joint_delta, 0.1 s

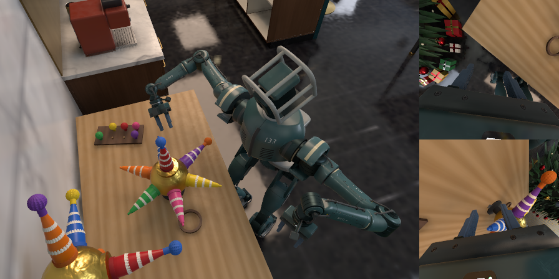R joints 81 113 -96 100 -41 77 -54, 273 -465 128, 22 69 -68, -54 67 51, 50. L joints 101 85 -69 130 101 -103 46, 335 337 270, 25 0 -97, 0 -100 0, 66. Torso joints 338. Base. Camera 764 387 1334, -40 -43 -81, -72 70 -1

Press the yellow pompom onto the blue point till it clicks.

R492455553457403512459500 B500500500
